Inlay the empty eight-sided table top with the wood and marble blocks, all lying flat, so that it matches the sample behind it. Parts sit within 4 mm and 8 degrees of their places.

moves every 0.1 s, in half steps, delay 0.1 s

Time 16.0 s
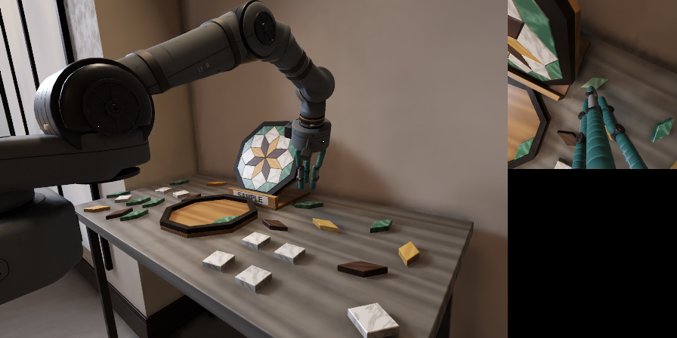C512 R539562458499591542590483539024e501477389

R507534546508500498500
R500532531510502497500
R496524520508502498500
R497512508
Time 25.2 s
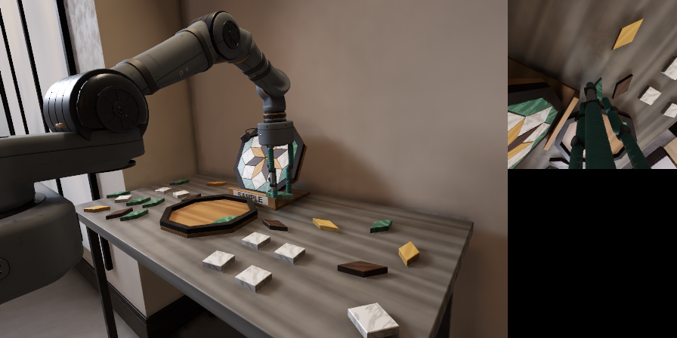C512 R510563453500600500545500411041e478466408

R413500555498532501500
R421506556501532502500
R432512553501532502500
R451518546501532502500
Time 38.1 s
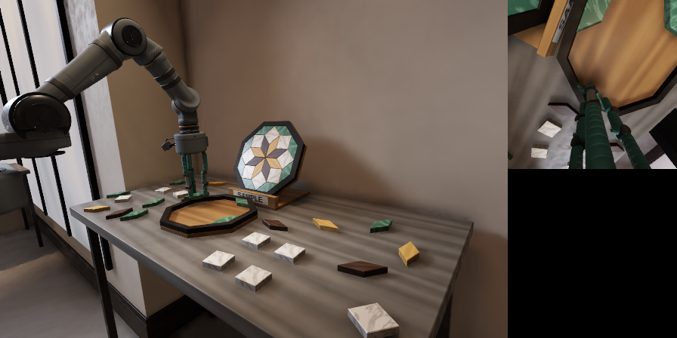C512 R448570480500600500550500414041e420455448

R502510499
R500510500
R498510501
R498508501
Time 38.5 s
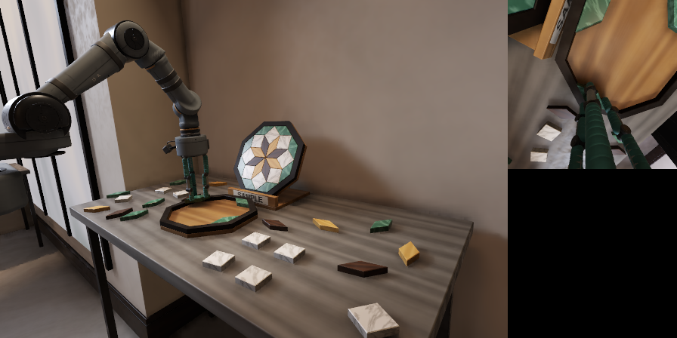C512 R448572480500600500550500413041e421456449

R498506501
hold
R500500500
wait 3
R500500500500500500514
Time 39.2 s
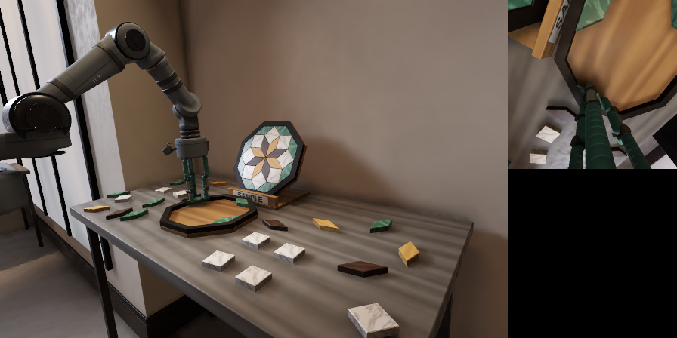C512 R448573480500600500550500413041e421456449

R500500500500500500509
hold
hold
hold
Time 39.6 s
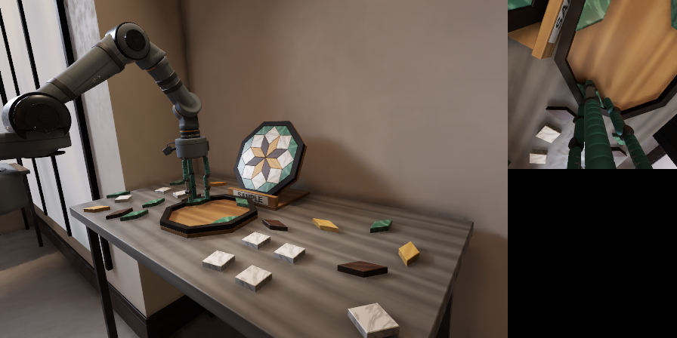C512 R448573480500600500550500413051e421456449

hold
R494486501500498500506
R483474506
R460470513500492500500
R437476521500486500500
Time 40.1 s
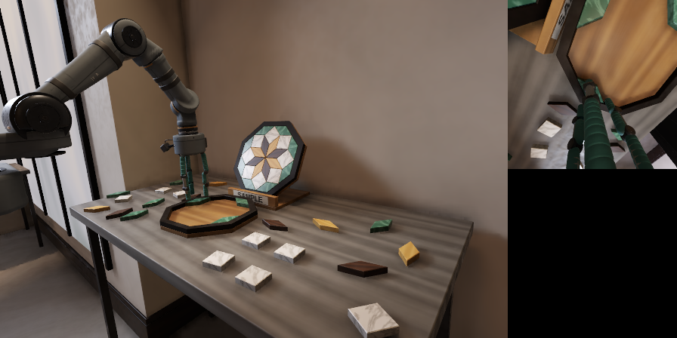C512 R444568481500600500552500415057e417453449

R420484528500484500500
R410492530500484500500
R407496532498484501500
R408500531499484503500
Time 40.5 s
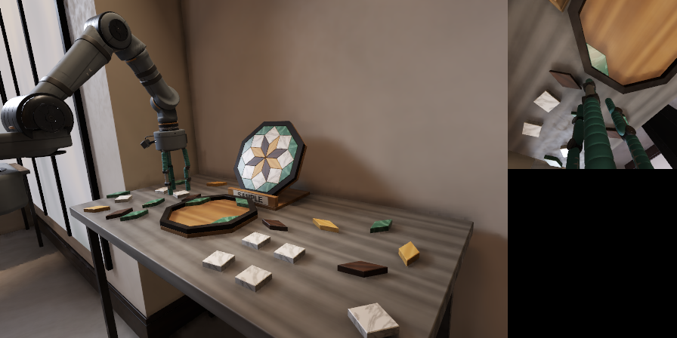C512 R425566487501600500562500422057e406448453

R414506528501484502500
R421510525500484500500
R439514521500484500500
R457520516501484502500
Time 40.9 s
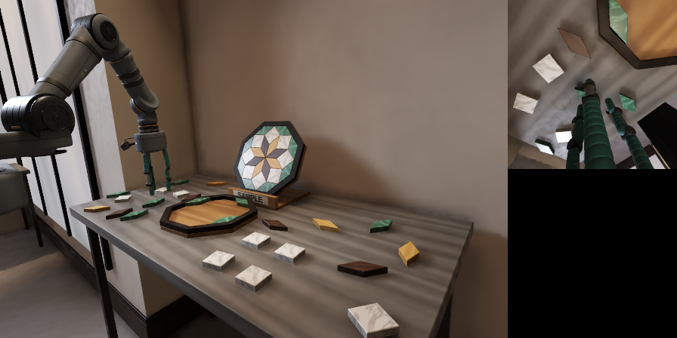C512 R409568493501600500572500430057e396447459

R477520507499488503500
R492514502
R498506501500496500500
hold
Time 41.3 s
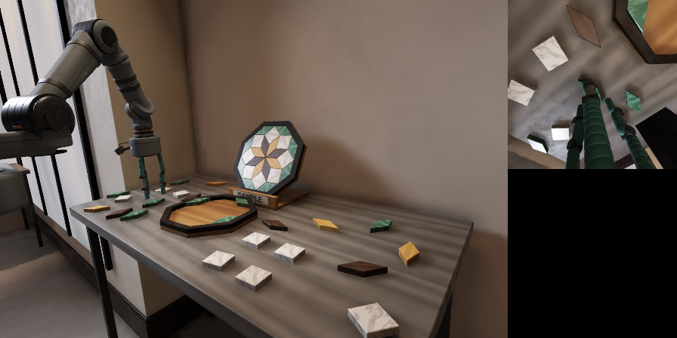C512 R405571494500600500576500435057e395449461

hold
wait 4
R502500499
hold
hold
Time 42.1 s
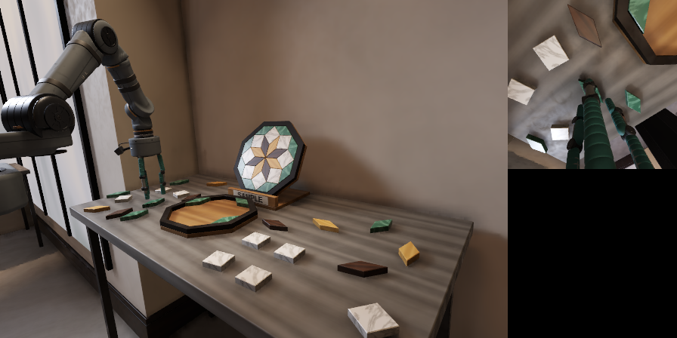C512 R406571494500600500576500435057e395449461

hold
R500514500
R500526500501498502500
R500528500
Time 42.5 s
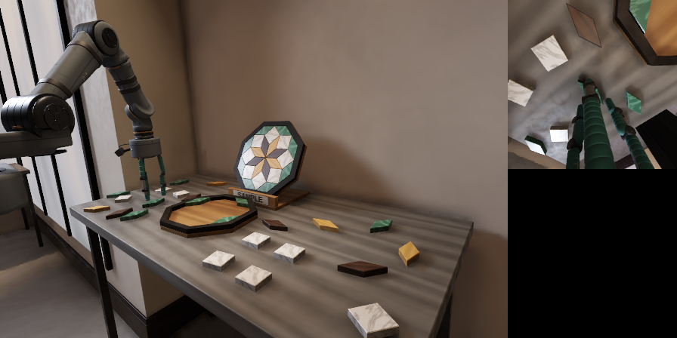C512 R406574494500600500576500435057e396451463

R500522500
R499512498
hold
hold
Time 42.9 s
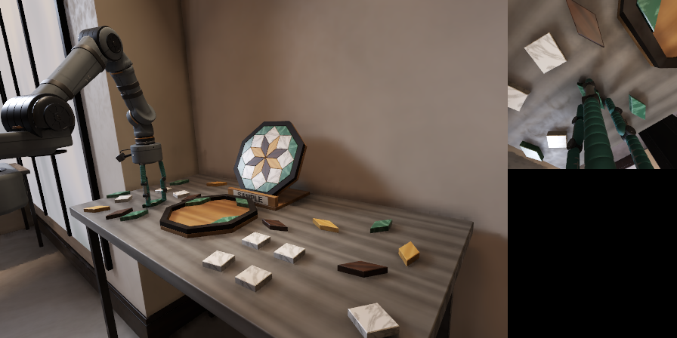C512 R406577494499600500577501436057e397453464

hold
R500500500500500500482
R500502500
hold
hold
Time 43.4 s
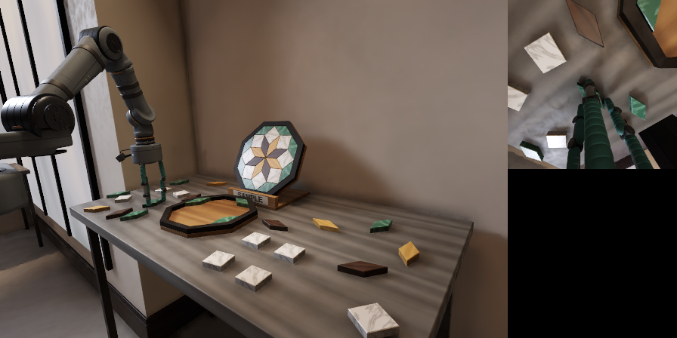C512 R406577494499600500577501436047e397453464

hold
hold
hold
R502484499
R508468494499496498500
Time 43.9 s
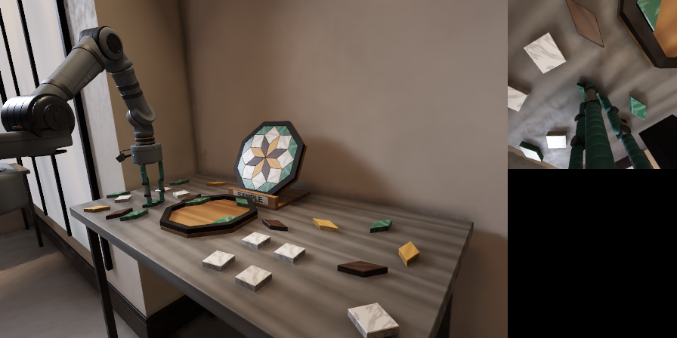C512 R406577494499600500577501436041e396452463

R522460476499488498500
R536458460500482500500
R553466448500480500500
R563478436500480500500
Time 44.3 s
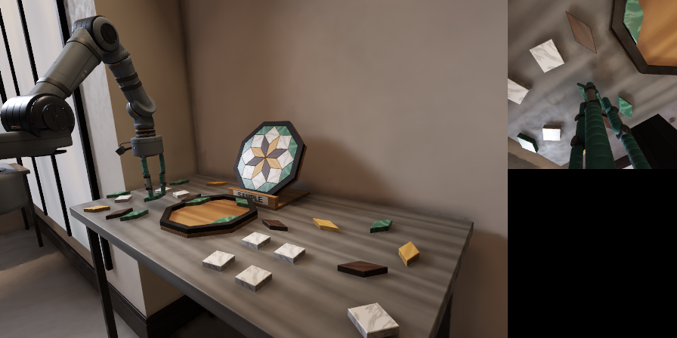C512 R412568488500600501583500444041e400446453

R567488432498478501500
R567494432497478499500
R564498436499480498500
R558504441499480498500
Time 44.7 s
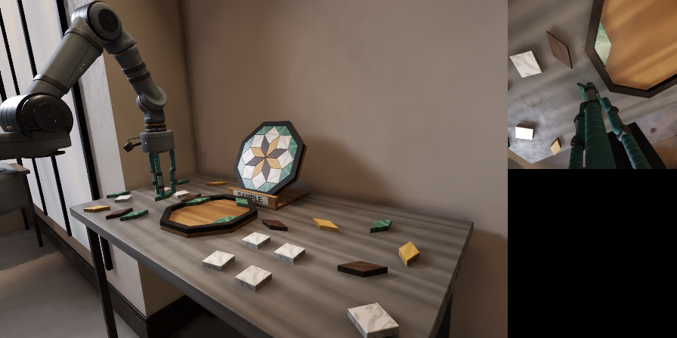C512 R426566473500600501591500458041e408444442

R545508451499478498500
R534512466499480498500
R519512480499486498500
R509510491500490500500
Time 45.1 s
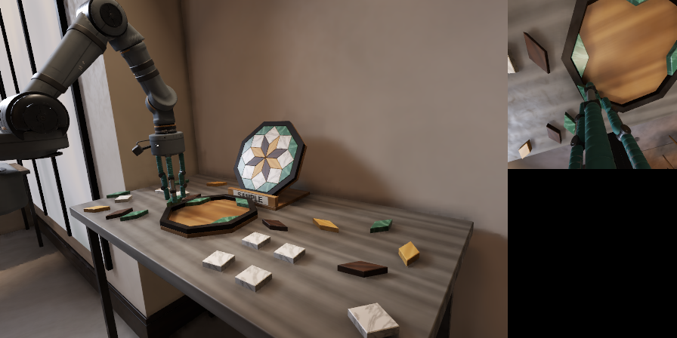C512 R435568464500600501596500472041e414445437

hold
hold
hold
hold
hold
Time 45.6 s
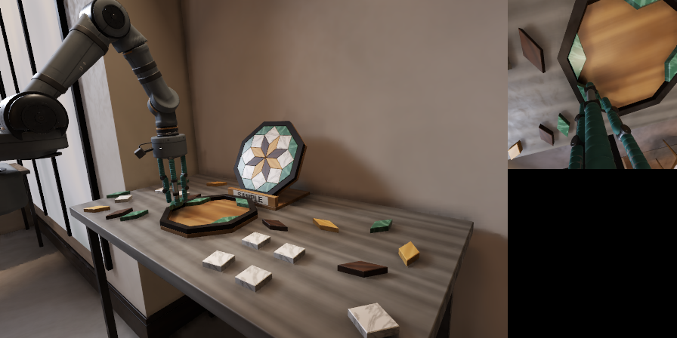C512 R436569463500600501597500475041e414446437

R500504500500502500500
R500510500500504500500
R500512500
R500510500
R498508501
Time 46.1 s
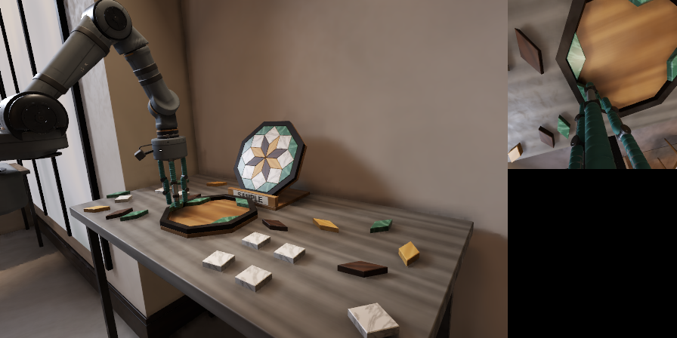C512 R436571463500600501596500473041e415447438

R498508501
R500508500
R500506500
hold
